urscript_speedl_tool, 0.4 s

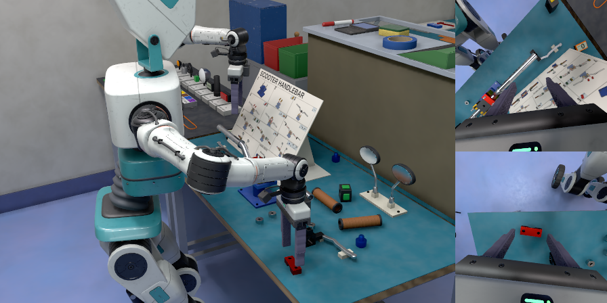R 137 876 1246, 0 100 0, -27 0 96, 87. L 2 681 1905, -5 100 4, 18 -3 98, 81. Base. Camera 930, -2 41 91, 100 5 0

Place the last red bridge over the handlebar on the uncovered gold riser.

speedl(in_tool([0.000, 0.000, 0.085, -0.02, -0.01, 0.00]), a=5) # right
rq_move(82) # right
speedl(in_tool([0.000, 0.000, 0.000, 0.00, 0.00, 0.00]), a=5) # left
rq_move(94) # left
set_base([0.000, 0.000, 0.000])
